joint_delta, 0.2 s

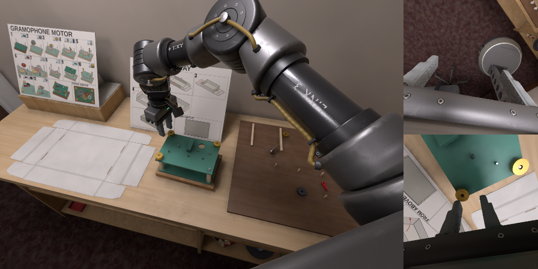R joints 105 -8 -134 62 -52 33 123, 621 -37 141, 0 1 -100, -68 73 1, 33. L joints 8 122 1 140 -70 28 144, 282 467 311, 0 0 -100, 3 -100 0, 110. Torso joints 754. Base. Head -17 48. Camera 125 -22 648, 64 -19 -75, -29 -96 0

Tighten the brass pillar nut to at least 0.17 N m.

R503520506520497489503500 L476507518494510500499500 B500500503 E500500
